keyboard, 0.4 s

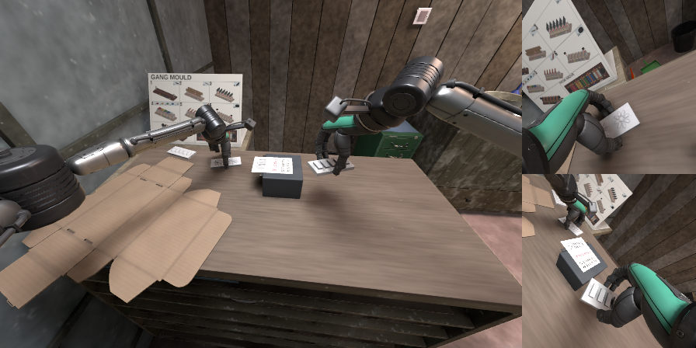R 158 268 375, -1 100 2, -28 -2 96, 42, tips 15 14 125, 24 71 125, 6 70 125, -10 43 56, -22 42 51. L -129 394 570, 0 100 2, 15 2 -99, 49, tips 15 -10 124, 24 -74 126, 7 -73 126, -10 -43 56, -22 -42 51. Base. Head 6 32. Camera 421, -1 63 78, 100 1 0

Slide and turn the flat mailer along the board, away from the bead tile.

R> x15 L> r34 s1 z21 thumb 0 6 0 index 0 -11 0 middle 0 -12 0 ring 0 2 6 little 0 2 5
